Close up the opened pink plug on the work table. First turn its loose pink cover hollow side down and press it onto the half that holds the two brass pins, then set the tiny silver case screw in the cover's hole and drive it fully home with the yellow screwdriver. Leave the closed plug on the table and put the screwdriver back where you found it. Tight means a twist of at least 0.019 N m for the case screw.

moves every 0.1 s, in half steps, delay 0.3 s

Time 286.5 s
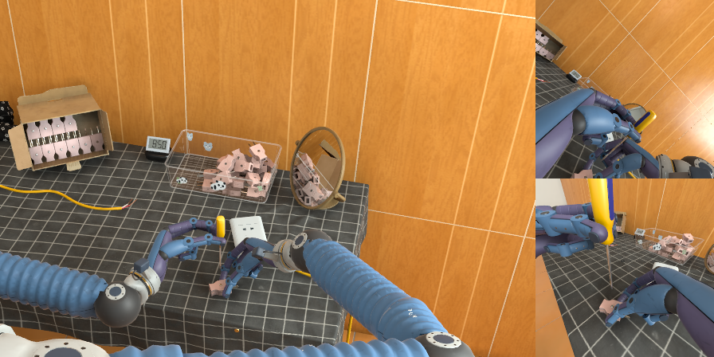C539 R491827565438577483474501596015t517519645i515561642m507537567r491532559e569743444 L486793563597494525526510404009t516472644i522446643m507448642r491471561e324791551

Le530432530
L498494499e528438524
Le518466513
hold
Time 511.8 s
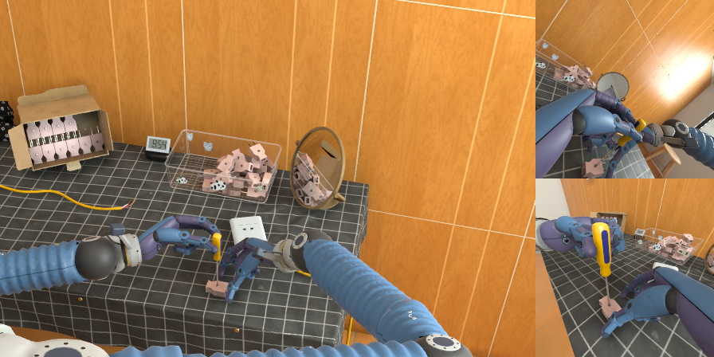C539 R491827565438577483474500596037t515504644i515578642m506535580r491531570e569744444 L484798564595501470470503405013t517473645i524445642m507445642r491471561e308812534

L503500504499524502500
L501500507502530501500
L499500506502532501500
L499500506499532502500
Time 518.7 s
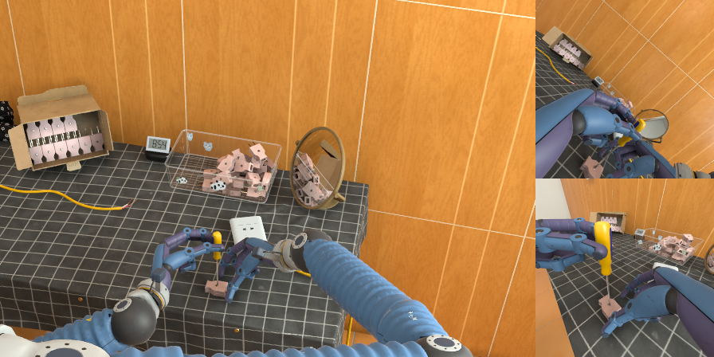C539 R491827565438577483474500596037t515504644i515578642m506535580r491531570e569744444 L484798563588501548548503413013t517473645i524445642m507446642r491471561e339842491

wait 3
L497500501500512500500
L496500505500526500500
L492500507500532500500e442480557
L493500506500532500500e442474563
L495500506500532500500
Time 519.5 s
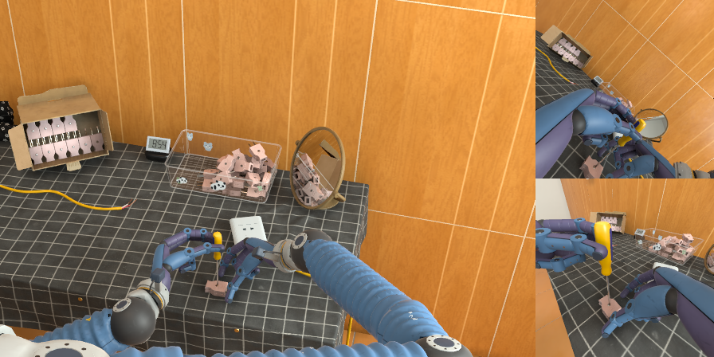C539 R491827565438577483474500596037t515504644i515578642m506535580r491531570e569744444 L484798563589501546546504411013t517473645i524445642m507445642r491471561e337841491

L495500506499532502500
L496500505499520502500
hold
L498500499500502500500
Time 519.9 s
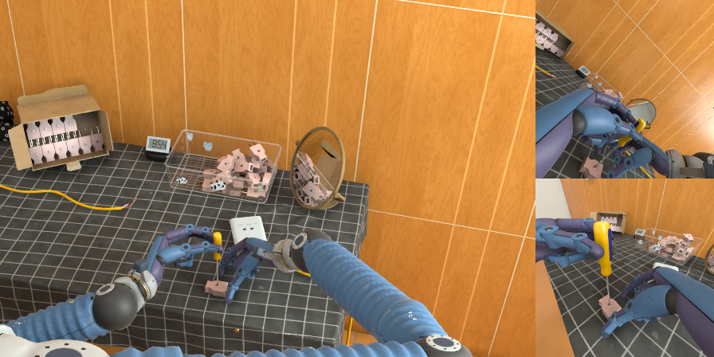C539 R491827565438577483474500596037t515504644i515578642m506535580r491531570e569744444 L484798563597500525525504403013t517473645i524445642m507445642r491471561e326837503

hold
R498496499
hold
hold
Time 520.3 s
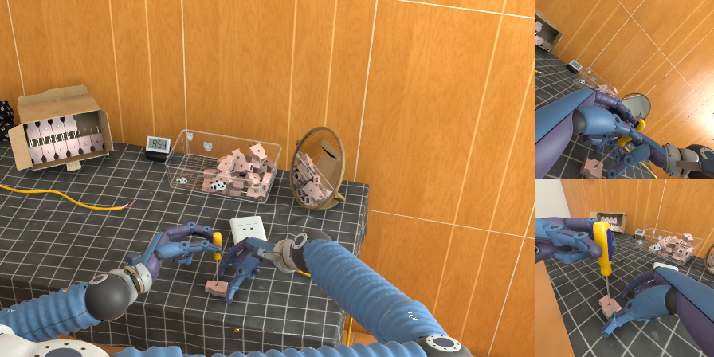C539 R491827565438577483474500596037t515504644i515578642m506535580r491531570e569744444 L484798563599501516516504401013t517473645i524445642m507445642r491471561e322834508

L497502501500514500500
L497502505500526500500
L496502509499530502500e461460555
L497502507499532502500e467462551
L497502507500532500500e467454557
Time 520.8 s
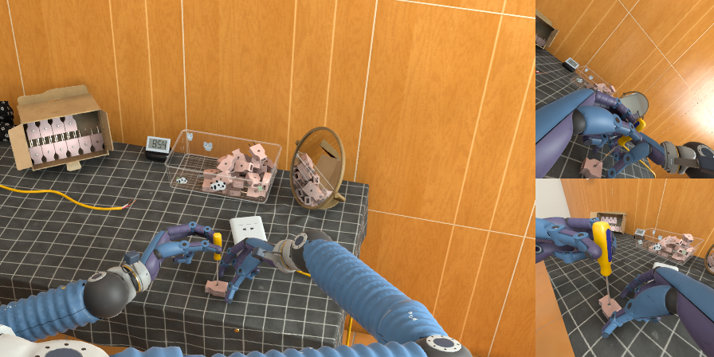C539 R491827565438577483474500596037t515504644i515578642m506535580r491531570e569744444 L484798563600501510510504401013t517473645i524445642m507445642r491471561e320833509

L497502507500532500500e469444567
L498502508499532502500
L497502507499530502500
L496502505499520502500
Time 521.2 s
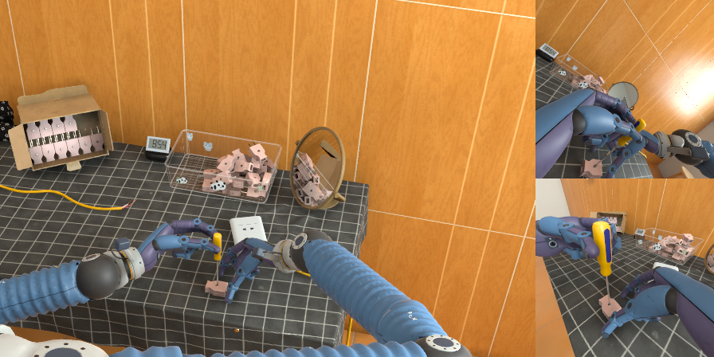C539 R491827565438577483474500596037t515504644i515578642m506535580r491531570e569744444 L484798564599500488488504401013t517473645i524445642m507445642r491471561e313825520

hold
L498502499
hold
hold
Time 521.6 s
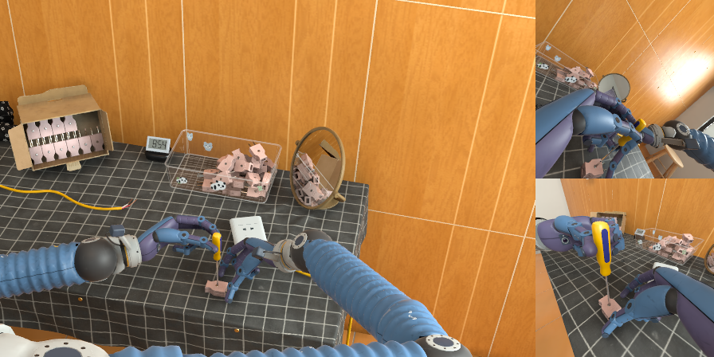C539 R491827565438577483474500596037t515504644i515578642m506535580r491531570e569744444 L484798564596501471471503404013t517473645i524445642m507445642r491471561e308814532

L499502502500512500500
L500502504500526500500
L500502509499532502500
L500502509499532502500
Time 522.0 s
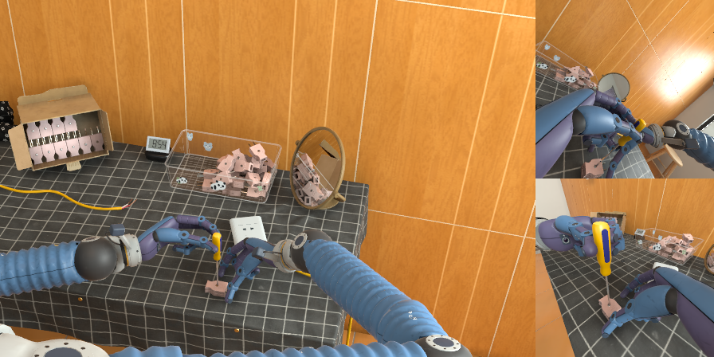C539 R491827565438577483474500596037t515504644i515578642m506535580r491531570e569744444 L484798564595501470470503405013t517473645i524445642m507445643r491471561e308813533

L499502506501532503500
L499500506501532503500
L501500507501532503500
L502500505500530500500
